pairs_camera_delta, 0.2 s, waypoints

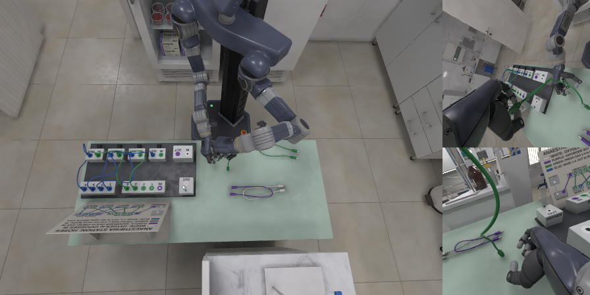R -12 55 1220, 67 58 47, -48 81 -33, 17, tips 17 25 106, 17 69 108, 6 44 74, -10 40 66, -21 39 59. L -1 35 919, -20 61 76, 88 46 -14, 2, tips 18 -34 106, 20 -57 108, 7 -45 62, -10 -43 56, -22 -42 51. Base. Camera 1963, 4 -36 -93

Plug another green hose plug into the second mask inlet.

R: position x=+0 y=+0 z=+0 rotation rx=-0.1 ry=+0.4 rz=+0.2 grip=+1 thumb thumb_x=+0 thumb_y=+0 thumb_z=+0 middle middle_x=+0 middle_y=+0 middle_z=+0 ring ring_x=+0 ring_y=+0 ring_z=+0 little little_x=+0 little_y=+0 little_z=+0 | L: position x=-1 y=+6 z=+17 rotation rx=+0.2 ry=-0.3 rz=-0.4 grip=-2 thumb thumb_x=+1 thumb_y=-8 thumb_z=-3 index index_x=+1 index_y=+8 index_z=-5 middle middle_x=+0 middle_y=+0 middle_z=+1 ring ring_x=+0 ring_y=+0 ring_z=+0 little little_x=+1 little_y=+1 little_z=+1 | base forward=+0 left=+0 turn_left=+0.0
